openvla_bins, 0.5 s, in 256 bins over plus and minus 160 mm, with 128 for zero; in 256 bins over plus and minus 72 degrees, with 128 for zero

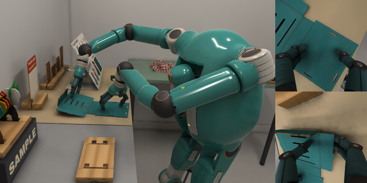R -334 14 1258, -27 96 3, -7 -5 100, 53, tips 0 -35 145, 12 34 147, -12 35 147. L -125 65 1191, -31 68 67, 88 -7 48, 79, tips 0 48 146, 12 -47 147, -12 -48 146. Base. Camera 528, 7 -93 -37

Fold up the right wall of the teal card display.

148 133 125 148 134 128 107 128 128 128 128 128 128 128 128 128 128 128 128 128 128 128 174 128 128 128 128 128 128 128 128 129 128 128 128
